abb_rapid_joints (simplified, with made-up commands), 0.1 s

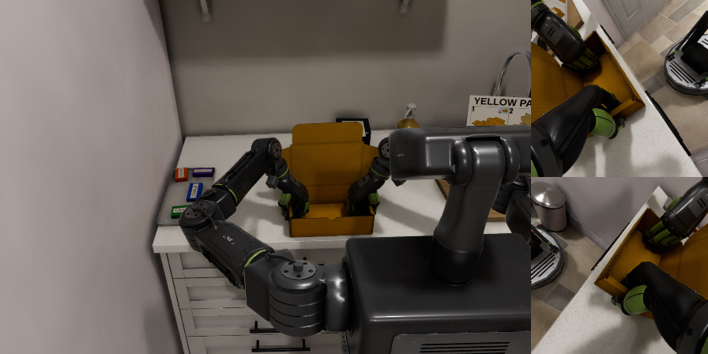R joints 82 13 -84 64 98 -74 -44, 536 -8 933, 0 -24 -97, -4 97 -24, 4, tips 15 38 124, 16 57 125, 4 57 123, -13 56 121, -27 57 109. L joints 76 40 -70 74 96 -84 -58, 535 217 943, 0 24 -97, -1 97 24, 5, tips 16 -43 122, 21 -62 125, 5 -63 123, -12 -62 121, -27 -63 109. Torso joints 428. Base. Camera -429 251 1744, 82 2 -56, 0 -100 -4
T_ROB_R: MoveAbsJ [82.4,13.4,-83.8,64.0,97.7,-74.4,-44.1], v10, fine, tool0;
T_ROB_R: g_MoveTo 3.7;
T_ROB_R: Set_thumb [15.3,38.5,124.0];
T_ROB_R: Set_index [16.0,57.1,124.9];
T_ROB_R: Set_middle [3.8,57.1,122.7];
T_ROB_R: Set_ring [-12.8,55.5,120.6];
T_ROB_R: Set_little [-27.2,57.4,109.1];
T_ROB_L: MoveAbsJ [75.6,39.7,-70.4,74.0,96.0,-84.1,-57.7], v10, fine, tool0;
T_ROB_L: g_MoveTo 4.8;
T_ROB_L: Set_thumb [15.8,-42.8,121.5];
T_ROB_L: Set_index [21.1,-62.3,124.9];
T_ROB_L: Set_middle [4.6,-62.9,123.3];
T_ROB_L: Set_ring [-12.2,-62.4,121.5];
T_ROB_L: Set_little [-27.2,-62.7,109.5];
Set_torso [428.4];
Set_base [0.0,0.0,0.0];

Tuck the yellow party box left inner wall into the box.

T_ROB_R: MoveAbsJ [82.6,13.6,-83.9,64.5,97.4,-74.3,-43.2], v300, fine, tool0;
T_ROB_R: g_MoveTo 0.4;
T_ROB_R: Set_thumb [20.8,74.0,104.6];
T_ROB_R: Set_index [19.9,36.8,116.1];
T_ROB_R: Set_middle [4.1,51.6,120.9];
T_ROB_R: Set_ring [-11.7,49.5,118.5];
T_ROB_L: MoveAbsJ [75.6,39.9,-70.4,74.6,95.9,-84.2,-57.2], v300, fine, tool0;
T_ROB_L: g_MoveTo 0.0;
T_ROB_L: Set_thumb [19.4,-69.6,106.7];
T_ROB_L: Set_index [19.8,-42.7,117.1];
T_ROB_L: Set_middle [4.6,-54.9,120.3];
T_ROB_L: Set_ring [-12.1,-57.4,120.2];
T_ROB_L: Set_little [-27.1,-62.6,109.5];
Set_base [42.0,-1.0,0.0];
